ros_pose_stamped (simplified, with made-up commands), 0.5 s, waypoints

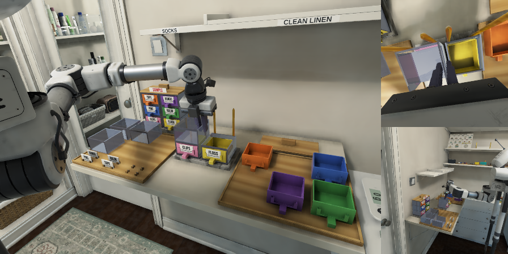R 737 -103 122, 26 0 -97, 0 -100 0, 12. Base. Camera 89 -408 456, 80 43 -42, 45 -89 -8
pose: {position: {x: 0.7369, y: -0.1035, z: 0.1216}, orientation: {x: -0.991, y: 0.000, z: -0.130, w: 0.002}}
gripper: {position: 0.0115}
base: {forward: 0.0000, left: 0.0000, turn_left: 0.000}

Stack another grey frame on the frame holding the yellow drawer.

pose: {position: {x: 0.7373, y: -0.1020, z: 0.1397}, orientation: {x: -0.991, y: 0.001, z: -0.131, w: 0.001}}
gripper: {position: 0.0143}
base: {forward: 0.0001, left: 0.0000, turn_left: 0.000}
